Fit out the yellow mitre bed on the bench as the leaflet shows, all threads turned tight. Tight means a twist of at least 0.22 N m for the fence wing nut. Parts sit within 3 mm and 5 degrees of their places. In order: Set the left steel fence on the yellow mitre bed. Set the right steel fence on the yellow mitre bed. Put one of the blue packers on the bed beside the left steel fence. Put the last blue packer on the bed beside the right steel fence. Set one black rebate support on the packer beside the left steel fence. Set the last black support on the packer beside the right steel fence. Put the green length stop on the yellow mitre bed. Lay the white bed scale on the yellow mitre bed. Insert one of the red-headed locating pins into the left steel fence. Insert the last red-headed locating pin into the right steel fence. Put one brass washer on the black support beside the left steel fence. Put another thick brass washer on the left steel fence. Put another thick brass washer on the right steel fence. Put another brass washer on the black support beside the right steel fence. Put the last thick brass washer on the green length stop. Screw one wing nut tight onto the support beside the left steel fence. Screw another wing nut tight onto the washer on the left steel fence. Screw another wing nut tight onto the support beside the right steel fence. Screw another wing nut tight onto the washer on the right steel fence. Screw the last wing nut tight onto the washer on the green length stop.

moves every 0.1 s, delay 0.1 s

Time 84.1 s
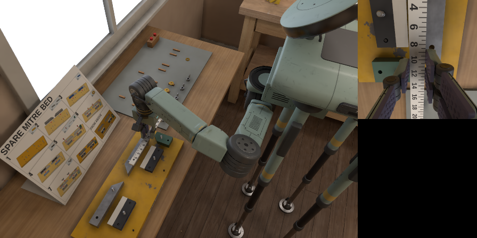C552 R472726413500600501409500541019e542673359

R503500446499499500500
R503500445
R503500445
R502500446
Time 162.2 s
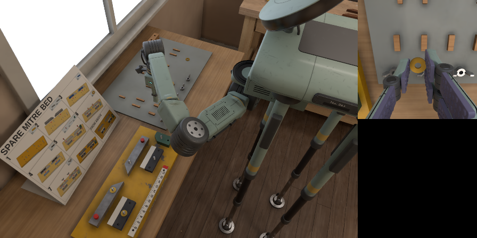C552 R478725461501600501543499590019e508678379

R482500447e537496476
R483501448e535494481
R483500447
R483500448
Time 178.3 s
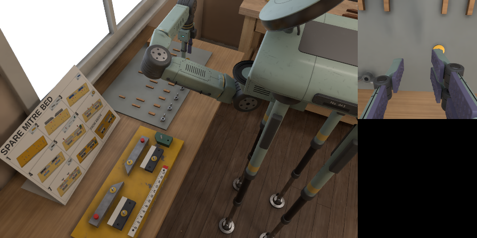C552 R511728541500600499539501592036e480670453

R507521518
R501519506
R500511500
hold
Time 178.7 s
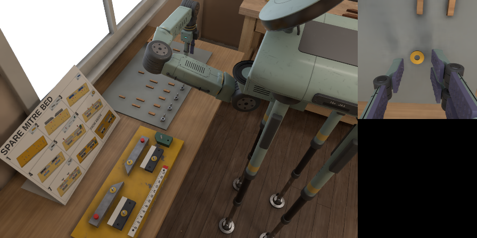C552 R514736547500600499539501592036e481673463

hold
hold
R499506500
R499512500
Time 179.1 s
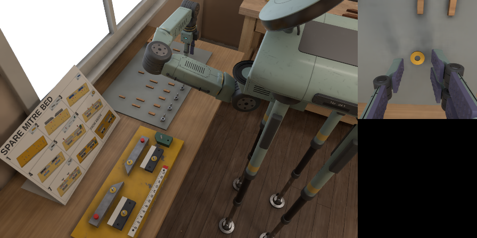C552 R514737547500600500539500592036e481673463

R500512500
R500509500
R500508500
R500507500
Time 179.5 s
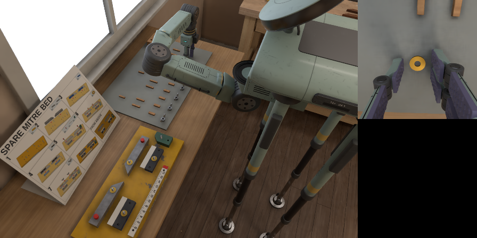C552 R513742547500600500539500592036e480675463

hold
hold
R500502500500500500490
R500502500500500500490
R500502500500500500490
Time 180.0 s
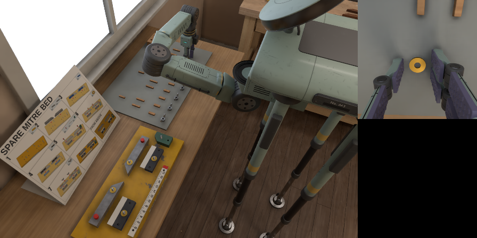C552 R513742547500600500539500592036e480676463

R500503500500500500466
hold
hold
R500502500
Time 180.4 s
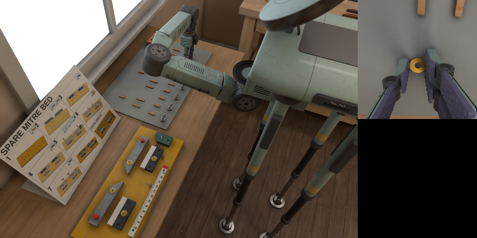C552 R513742547500600500539500592020e480676463

hold
hold
hold
R500492500
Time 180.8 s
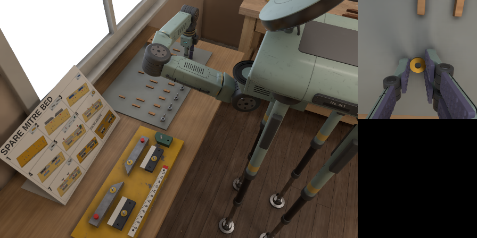C552 R513742547500600500539500592019e480676463

R499480499
R497467494
R494461486
R489470471e499490468
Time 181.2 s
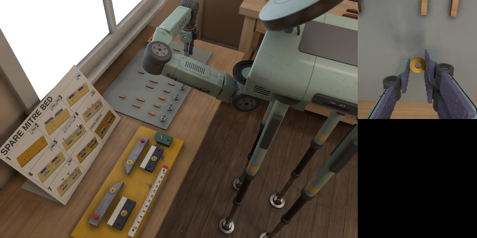C552 R513732545500600501539500592019e481672461

R484484458e496499456
R481494452
R480498451
R480500450
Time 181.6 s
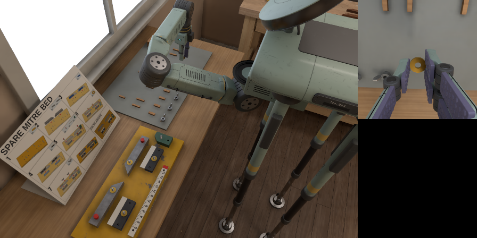C552 R505725527500600501539499592019e480670443

R480501450
R480501450
R481500451
R481501450e516515450
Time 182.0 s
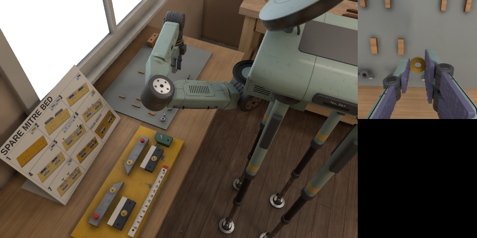C552 R497725505500600501539499592019e483673419

R481501449
R481500450
R483500450
R485500449e536498455
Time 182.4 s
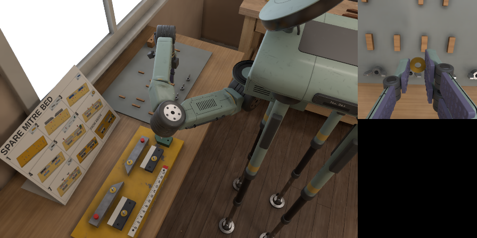C552 R488725484500600501539499592019e492679397

R486500448e541495456
R489500448e539503462
R491501447e545498464
R495500447e547497468
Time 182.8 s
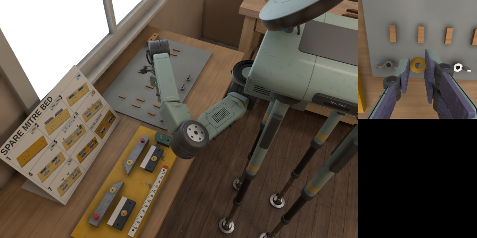C552 R483725461500600501539499592019e508680378

R498500446e547504470
R501500447e550498475
R503501447e550499479
R504501451e545504483
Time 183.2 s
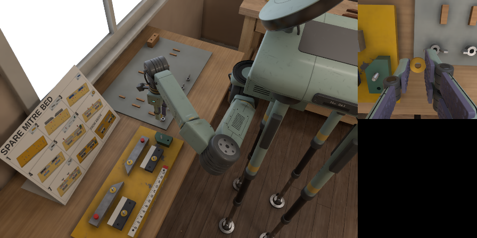C552 R482726437500600501539499592019e530680364

R503504456e543495489
R502508468e532493494
R501509481
R500506492
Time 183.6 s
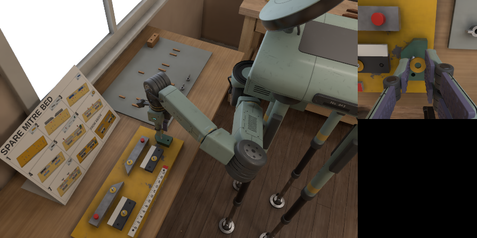C552 R484728420500600501539499592019e548679359

R500502498
hold
hold
R500503501
R500507501500500501500
